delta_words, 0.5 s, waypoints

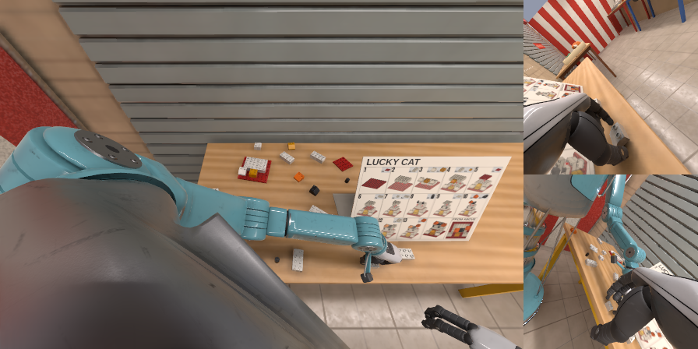R 371 509 -28, -10 98 14, -57 -17 81, 60, tips 15 10 125, 21 84 126, 4 85 125. L 349 638 151, 0 100 0, -100 0 1, 29, tips 15 -17 125, 15 -77 125, 6 -44 74. Base. Head 45 52. Camera 660, 0 79 61, 100 0 0

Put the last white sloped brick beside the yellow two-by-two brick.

R right 0t500500500i500500500m500500500 L right 0 close 28t500485500i500514500m500500500 B500500500
